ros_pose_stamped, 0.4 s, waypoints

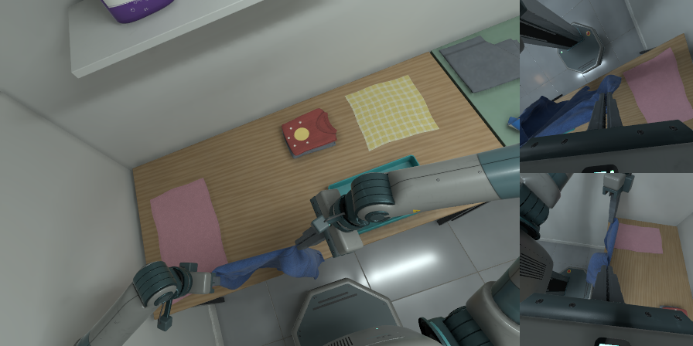R 372 39 479, 0 57 -82, 100 -1 0, 2. L 375 313 364, 0 -14 -99, 34 93 -13, 4. Base. Camera 261 29 1207, 41 6 -91, -30 -93 -20
right_pose: {position: {x: 0.3717, y: 0.0389, z: 0.4792}, orientation: {x: -0.678, y: -0.672, z: -0.210, w: 0.212}}
right_gripper: {position: 0.0020}
left_pose: {position: {x: 0.3748, y: 0.3128, z: 0.3639}, orientation: {x: 0.173, y: 0.982, z: -0.069, w: 0.012}}
left_gripper: {position: 0.0042}
base: {forward: 0.0000, left: 0.0000, turn_left: 0.000}

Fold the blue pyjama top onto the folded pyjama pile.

right_pose: {position: {x: 0.4249, y: 0.0391, z: 0.4170}, orientation: {x: -0.678, y: -0.671, z: -0.210, w: 0.212}}
right_gripper: {position: 0.0000}
left_pose: {position: {x: 0.4239, y: 0.3128, z: 0.2979}, orientation: {x: 0.133, y: 0.988, z: -0.071, w: 0.008}}
left_gripper: {position: 0.0000}
